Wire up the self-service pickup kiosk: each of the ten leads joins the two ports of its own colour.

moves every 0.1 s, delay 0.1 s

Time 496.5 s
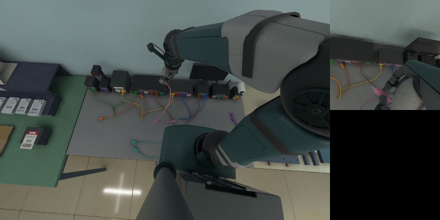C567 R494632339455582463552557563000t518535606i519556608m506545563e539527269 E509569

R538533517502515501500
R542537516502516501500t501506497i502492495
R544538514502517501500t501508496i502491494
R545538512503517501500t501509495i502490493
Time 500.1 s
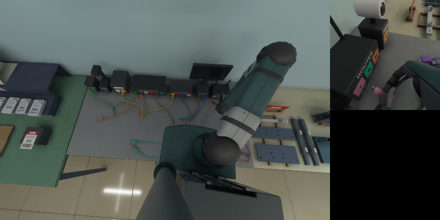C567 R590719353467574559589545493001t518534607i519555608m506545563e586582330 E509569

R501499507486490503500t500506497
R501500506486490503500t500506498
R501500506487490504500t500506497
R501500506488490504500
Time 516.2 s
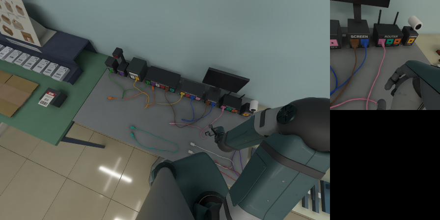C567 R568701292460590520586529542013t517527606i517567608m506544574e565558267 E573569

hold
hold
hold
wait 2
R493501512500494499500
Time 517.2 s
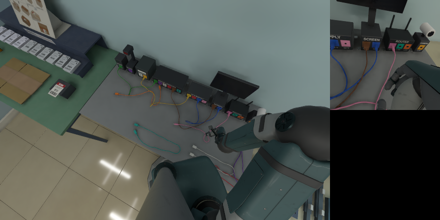C567 R567702296462591517584526548013t517527606i517567608m506544574e562560266 E577569

R469502538503479494500
R465502534503479493500
R465501527503480494500
R476500516502487496500
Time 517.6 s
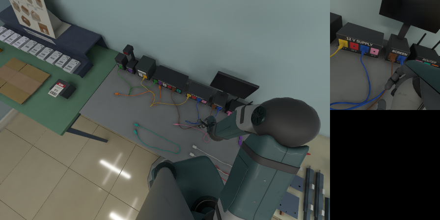C567 R557703309465593510571519568013t517527606i517567608m506544574e553563272 E577569

R488500507501494498500
R488501504501494498500
R479502506502490497500
R469504507503485495500
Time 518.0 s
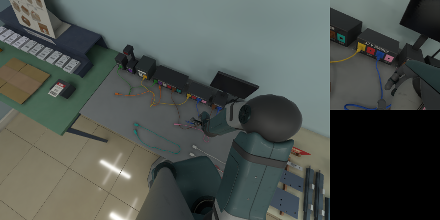C567 R548704315469595506558513580013t517527606i517567608m506544574e548564274 E577569

R463507504504482494500
R466509499503484495500
R473509495503488496500
R484506496502493498500
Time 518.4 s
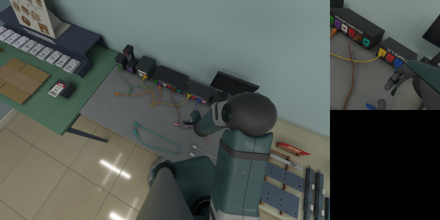C567 R536706317476597504540506592013t517527606i517567608m506544574e540567277 E577569

R490504497501496499500
R485510493501493498500
R476517489502489496500
R478520490502490497500
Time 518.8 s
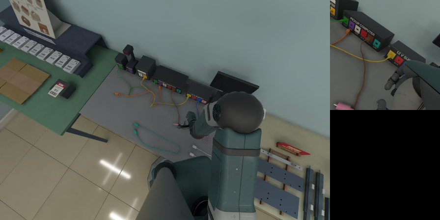C567 R530709315478598504531503595013t517527606i517567608m506544574e535570279 E577569

R486518494502494498500
R494515497
R498511499500499500500
R499507500
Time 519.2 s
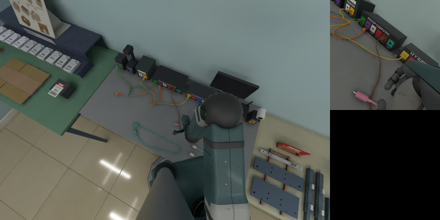C567 R524717312481598504521500598013t517527606i517567608m506544574e531578283 E577569

hold
hold
hold
hold
R497502501500499500500
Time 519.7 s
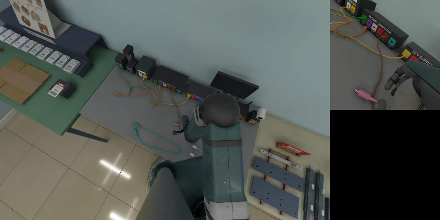C567 R524719312481598504521500598013t517527606i517567608m506544574e531580283 E577569

R493504501500498500500
R490507501500497500500
R489508501500497500500
R490510502
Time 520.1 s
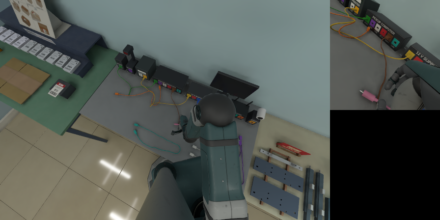C567 R521721313481598503518500598013t517527606i517567608m506544574e529581284 E577569

R491512502500498500500
R494512501
R497511500
R499509500
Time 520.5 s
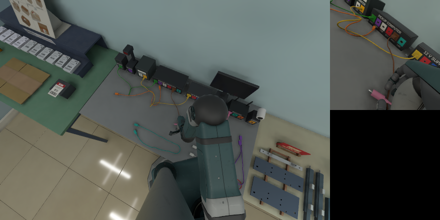C567 R518725313481598503515500599013t517527606i517567608m506544574e527586285 E577569

R500507499
R500504499
R500502500
hold
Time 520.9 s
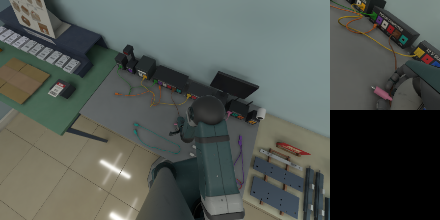C567 R518728313481598503515500599013t517527606i517566608m506544574e526589286 E577569

Rt500505500i500495500
hold
hold
Ri500495500
Rt500502500i501495500
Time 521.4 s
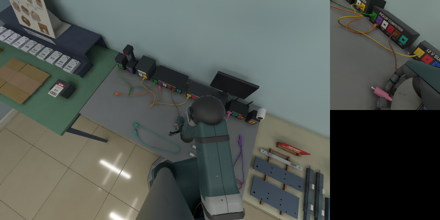C567 R518728313481598503515500599007t517531606i518562608m506544574e526589286 E577569

Rt500502500i501495500
Rt500503500i500495500
Rt500500499i500499500
Rt501504498i501496497m500500498
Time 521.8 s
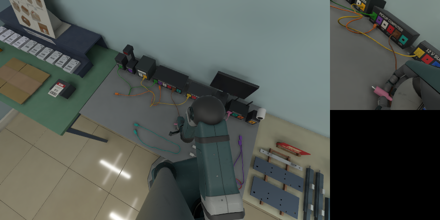C567 R518728313481598503515500599002t517533606i519557608m506544574e526589286 E577569

Rt501508496i501493495m500500497
Rt501509496i501492495m500500497
Rt501509496i502491496m500500497
Rm500500497
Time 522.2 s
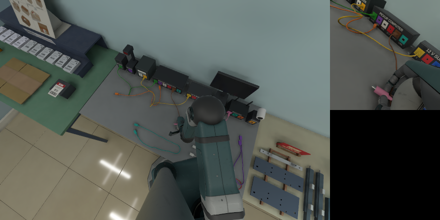C567 R518728313481598503515500599000t518535605i519556607m507544571e526589286 E577569

Rm500500497
Ri501491495m500500497
R500499500t501510495i501489494m500500497
R500493500t501512494i501488493m500500497
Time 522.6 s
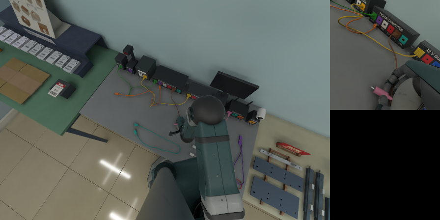C567 R518728313481598503515500599000t518535606i520556607m507544568e526589286 E577569

R500486500t501513494i502487493m500500497
R502478500499502501500
R504473500498505503500t503513493m500501498
R509469502496511506500
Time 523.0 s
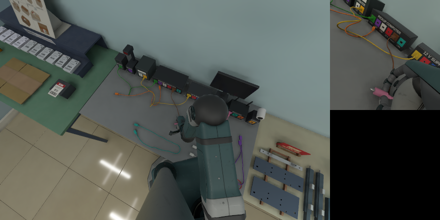C567 R518723313481598503516501599000t516535606i521555608m507544564e527584285 E577569

R512468503494516509500
R512474503494516508500
R510482502495512506500
R507489501497508504500
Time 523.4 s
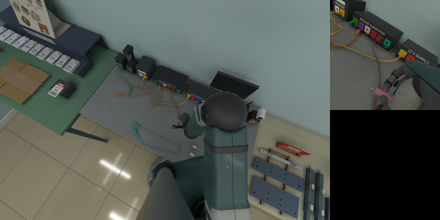C567 R521711314471596501534510594000t517535606i520555608m507545563e530571279 E577569

R506491501498507503500
R509487502496512506500
R514482504494519509500
R518481504492523510500
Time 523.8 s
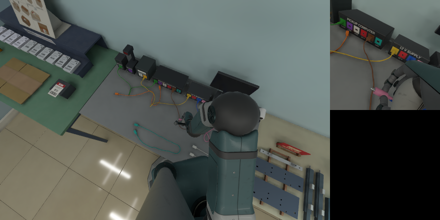C567 R524706315465594501545516588000t517535606i520555608m507545563e533566276 E577569

R519485504492524510500
R519489505492524510500
R518493505493524509500
R515496503494519507500
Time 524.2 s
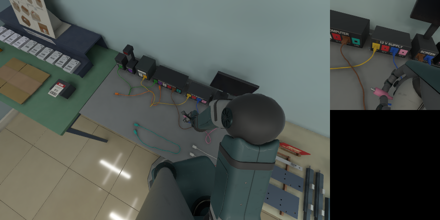C567 R531699317452587505568534566000t517535606i520555608m507545563e537559272 E577569

R511498502496513505500
R507499502498509503500
R507500501498508503500
R511502502496514504500
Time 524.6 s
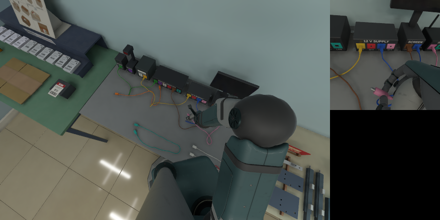C567 R535698318446584511577543548000t517535606i520555608m507545563e540558271 E577569

R515504503494520507500
R518506505493524508500
R519509504493525507500t504513493
R519513504493526507500
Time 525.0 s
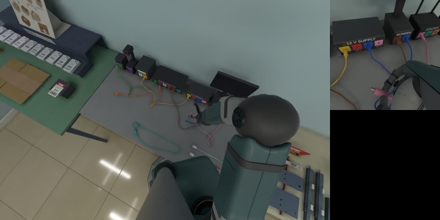C567 R540699320443580519582553524000t517535606i520555608m507545563e543560271 E577569

R518515504493524506500
R513513503495517504500
R509509502497511502500
R507508501498508501500
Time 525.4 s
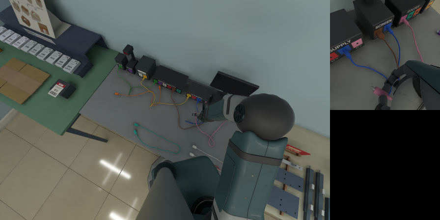C567 R546705322444577530579560492000t518535606i520555608m507545563e546565274 E577569

R508510502497509502500
R512516506496514503500
R515521509495518503500
R516523513496516502500
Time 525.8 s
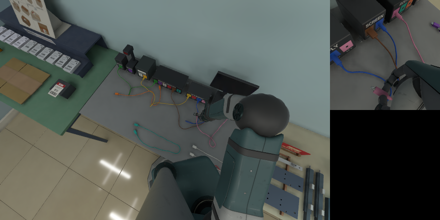C567 R550709324447577535575562478000t518535606i520555608m507545563e548569277 E577569

R514520516498511501500
R511515516499506500500
R508510514
R505505508
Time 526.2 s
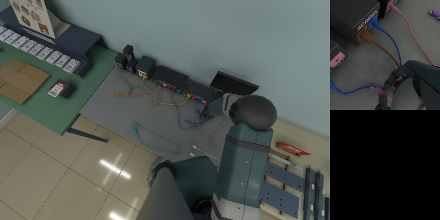C567 R556718330451577540569563463000t518535606i520555608m507545563e551579281 E577569

hold
hold
R500500500
R501500502500500500500
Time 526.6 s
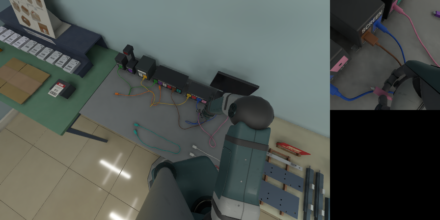C567 R557719332451577540568563463000t518535606i520555608m507545563e552581282 E577569

R505500510499502500500
R509500519499503501500
R512501525498504501500
R512501526498504501500
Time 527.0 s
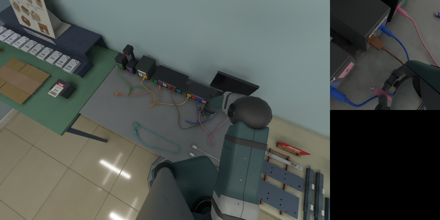C567 R559719336452578541567562461000t518535606i520555608m507545563e553583282 E577569

R510500522498504501500
R508500517499503500500
R505500510500502500500
hold
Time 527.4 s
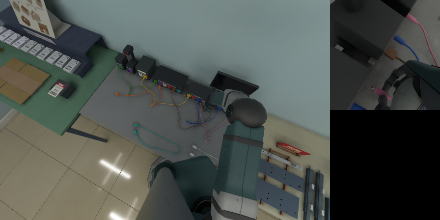C567 R564720346453578541564562455000t518535606i520555608m507545563e554589284 E577569

hold
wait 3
R499499500
hold
hold
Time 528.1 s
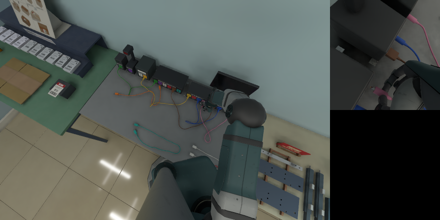C567 R564720346454578542564562455000t518535606i520555608m507545563e554589284 E577569

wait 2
R500500501
R501500501
R501500501
hold
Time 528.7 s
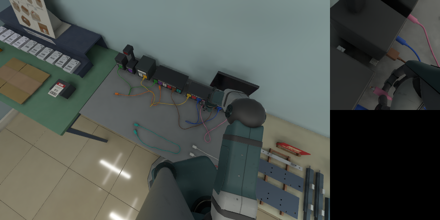C567 R564720346454578542564562455000t518535606i520555608m507545563e554589284 E577569

R500499501
R501499501
R501500502
R501500502
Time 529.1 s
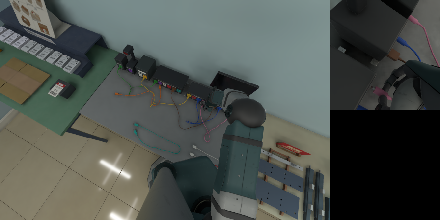C567 R564719347454578542564562455000t518535606i520555608m507545563e554589284 E577569

R501500502
R501499502
R502499503
Rt504514493
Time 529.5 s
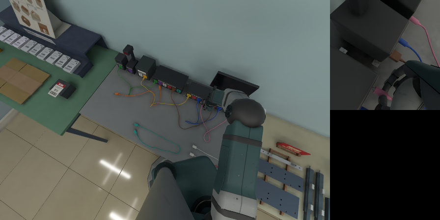C567 R564719348454578542564562455000t518535606i520555608m507545563e555590284 E577569

R501499501
R500500501
R500502501
R501502501500501500500
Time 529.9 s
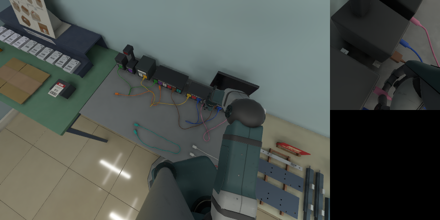C567 R565719349454578542564562455000t519535606i520555608m507545563e555590284 E577569

R501500502
R502499502
R502500503
hold
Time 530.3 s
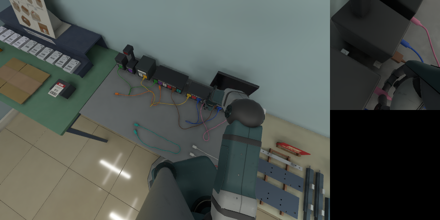C567 R565719349454578542564562455000t519535606i520555608m507545563e555591285 E577569

hold
hold
R501499502t503517490i502484489
Rt503518490
R502500503t504519490i503483489
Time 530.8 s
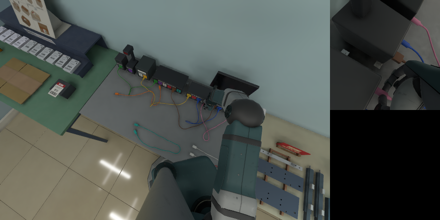C567 R565719349454578542564562455000t519535606i520555608m507545563e555591285 E577569

R503500503
R503500504
R503500505
R503500505
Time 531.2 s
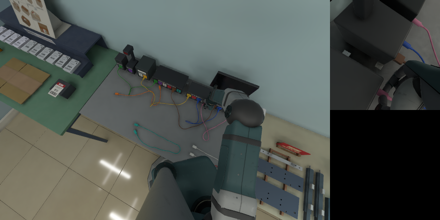C567 R566719350454578542564562455000t518535606i519555608m507545563e555592285 E577569

R504500506
R504500507
R504499508
hold
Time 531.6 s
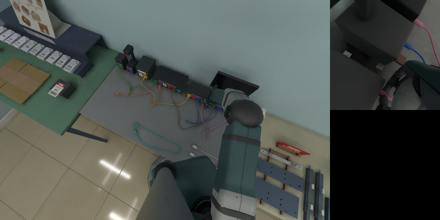C567 R566720351454578542564562454000t517535606i519555608m507545563e556593285 E577569

hold
hold
R501499501
R499499497t505514493i503487492
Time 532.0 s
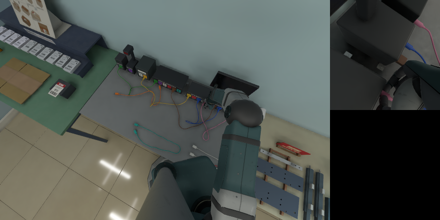C567 R567720352454578542564562454000t516535606i519555608m507545563e556593285 E577569

Rt501505498i501495498
R500500499t499499500i500501500
R500500500t499497501i500503500
Rt499495501i499505499
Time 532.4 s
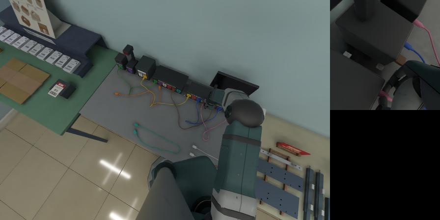C567 R566720351454578542564562455002t517534607i518557609m507545563e555592285 E577569

R501497499500501500500t500493500i499509499m500499505
R503494497t501496499i499507499m500498507
R505492495500501500500t501500499i500503500m500498507
R505491494500501500500m500500506
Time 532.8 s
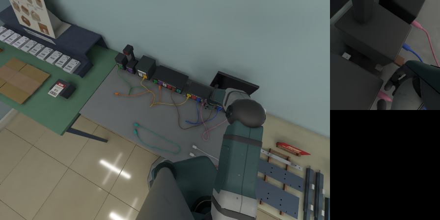C567 R567718350454578543563562454012t517527607i517565608m507543568e555591284 E577569

R506487492500501500500m500501504
R506484490500502500500t500501500m500501503
R505484489
R503486490500501500500
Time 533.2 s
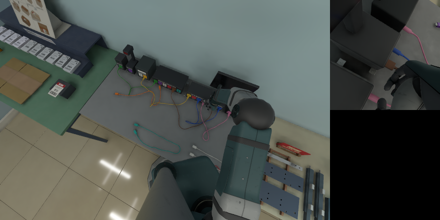C567 R569713347455578544562562453010t517529607i518565608m507543574e557585282 E577569

R502487491
R502490492500501500500
R502494495
R501497498
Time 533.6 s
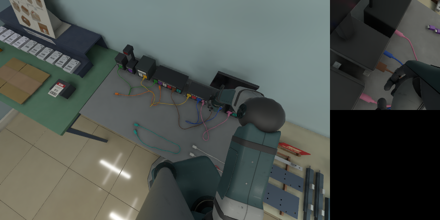C567 R570708343456578544562562452010t517529607i518565608m507544574e557579280 E577569

hold
hold
R496497491
R492493483500499500500
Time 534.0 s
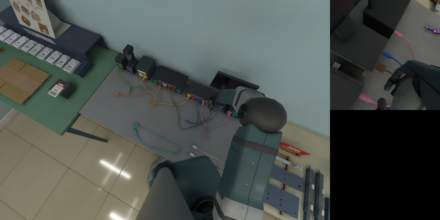C567 R570707343456578544562562452010t517529607i518565608m507544574e557578279 E577569

R490491480
R491492482
R495495489
R498498496
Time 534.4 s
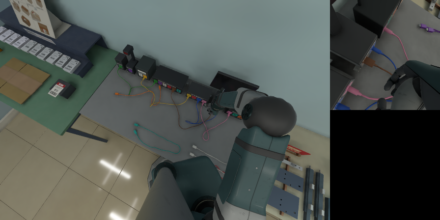C567 R567704335456578544562562453010t517529607i518565608m507544574e556572277 E577569

hold
hold
Rt500500501i499501502
Rt501494509i498509511
Rt502482517i497524517
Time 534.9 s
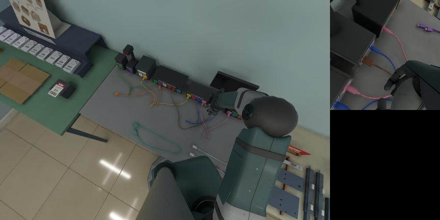C567 R566704335456578544562562452011t517529607i517566610m507544574e555571276 E577569

Rt500469516i498533513
Rt498468507i500526504
Rt498478500i501514498
Rt498489498i501506498
